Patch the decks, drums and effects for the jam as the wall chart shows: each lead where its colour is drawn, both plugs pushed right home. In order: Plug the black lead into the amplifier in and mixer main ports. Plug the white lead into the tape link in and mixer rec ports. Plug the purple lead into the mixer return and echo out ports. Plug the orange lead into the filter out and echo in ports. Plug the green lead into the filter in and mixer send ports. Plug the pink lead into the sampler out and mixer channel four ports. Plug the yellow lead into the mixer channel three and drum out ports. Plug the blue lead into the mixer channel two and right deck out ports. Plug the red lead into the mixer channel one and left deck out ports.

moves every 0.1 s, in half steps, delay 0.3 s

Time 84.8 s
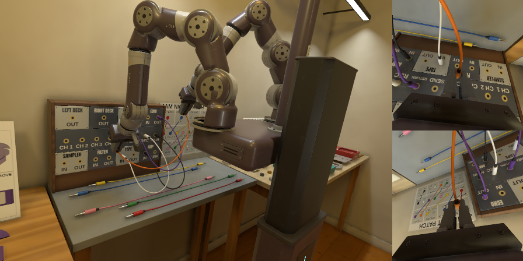C512 R486534500468576556414501449013e546433468 L430576457458577549424500435013e463459425

R459494464 L504504500
R481494482 L504498500500500500500
hold
hold
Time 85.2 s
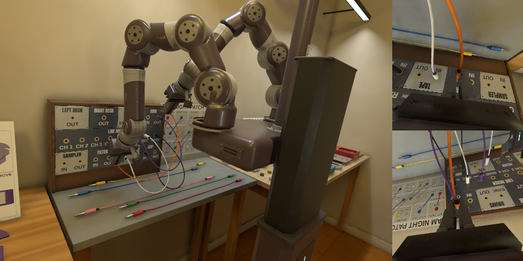C512 R470533488458576549425501434013e541436464 L429586457458576549424500434013e457472427

hold
hold
hold
R504498502 L504496500
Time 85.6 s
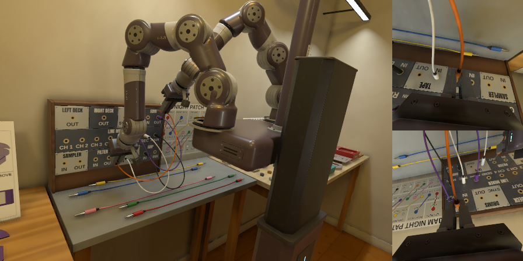C512 R469533486457576548425500434013e540437463 L429586457458577549424500435013e457472428

R506498504
hold
hold
hold
hold
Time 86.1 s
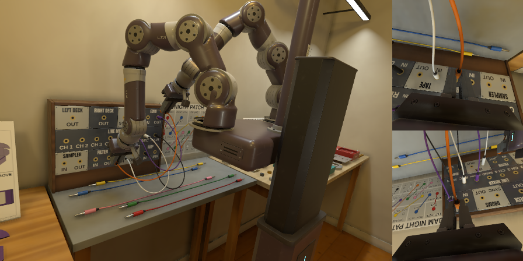C512 R469533487457576549425500434013e540437463 L430585457458577549424500434013e457471428

L500500502500498500500
L495502508498498498500
L493502511
L491500513
L489496515
L491496513
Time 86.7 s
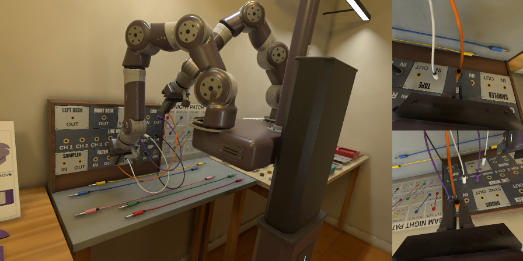C512 R469533487457576549425500434013e540437463 L429586458458577548425500434013e457472428

L493496509
hold
hold
hold
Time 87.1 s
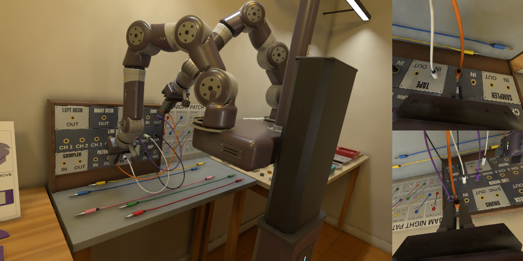C512 R469533487457576549425500434013e540437463 L426586460458577548425500434013e457472430

L495498508
L489498517
L484498521
L484498523
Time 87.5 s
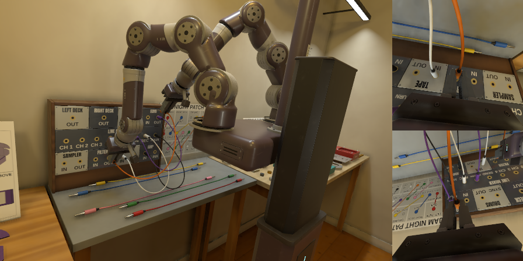C512 R469533487457576549425500434013e540437463 L426586461458577548425500434013e457472430

L480496524502500502500
L478496528
L482496523
L487496517
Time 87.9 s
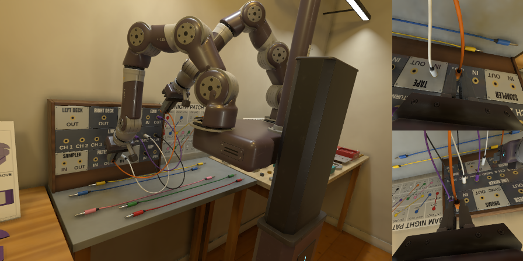C512 R469533487457576549425500434013e540437463 L424586464459578547425501433013e457472433

L487496517504500504500
hold
hold
L493496509
